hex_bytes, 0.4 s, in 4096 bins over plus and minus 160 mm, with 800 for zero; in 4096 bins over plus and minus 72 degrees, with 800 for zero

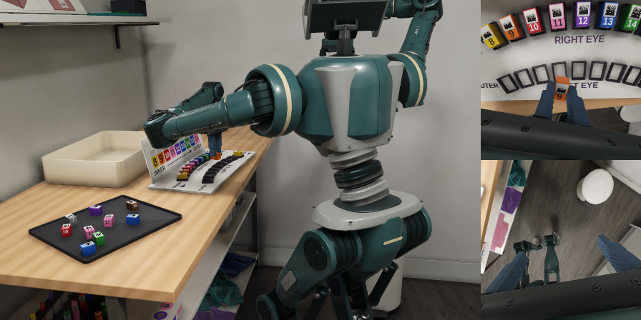R 350 178 1650, 0 100 0, 89 0 46, 110. L -100 413 1448, 0 100 -1, 56 1 83, 19. Base. Camera 1314, -1 29 96, 100 4 0

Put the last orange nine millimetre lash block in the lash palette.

80080080080080080000093FD2F864800800800DBF800800800
